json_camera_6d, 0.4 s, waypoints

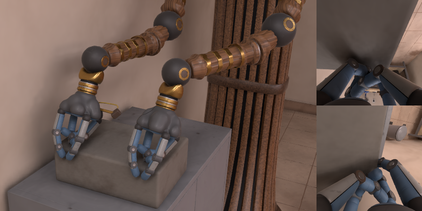R -258 137 1272, -25 97 -4, -85 -24 -47, 0, tips 0 37 115, 22 7 182, 4 24 183, 21 2 137. L -34 179 1189, -30 95 -1, 88 28 38, 0, tips 0 -37 115, -20 -2 136, -8 -27 184, -24 -8 183. Camera 722, 3 -92 -38
{"right": {"position": [-0.258, 0.137, 1.272], "rotation": [0.467, 0.089, -0.880, -0.847, -0.241, -0.473], "gripper": 0.000, "thumb": [0.000, 0.037, 0.115], "index": [0.022, 0.007, 0.182], "middle": [0.004, 0.024, 0.183], "ring": [0.021, 0.002, 0.137]}, "left": {"position": [-0.034, 0.179, 1.189], "rotation": [-0.364, -0.103, 0.926, 0.882, 0.281, 0.379], "gripper": 0.000, "thumb": [0.000, -0.037, 0.115], "index": [-0.020, -0.002, 0.136], "middle": [-0.008, -0.027, 0.184], "ring": [-0.024, -0.008, 0.183]}}

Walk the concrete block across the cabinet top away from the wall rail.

{"right": {"position": [-0.247, 0.135, 1.285], "rotation": [0.473, 0.095, -0.876, -0.845, -0.231, -0.482], "gripper": 0.000, "thumb": [0.000, 0.035, 0.121], "index": [0.007, -0.005, 0.174], "middle": [-0.003, 0.006, 0.175], "ring": [0.028, -0.001, 0.124]}, "left": {"position": [-0.016, 0.173, 1.214], "rotation": [-0.364, -0.104, 0.926, 0.883, 0.277, 0.379], "gripper": 0.000, "thumb": [0.000, -0.034, 0.122], "index": [-0.026, 0.001, 0.123], "middle": [0.004, -0.008, 0.175], "ring": [-0.006, 0.006, 0.174]}}
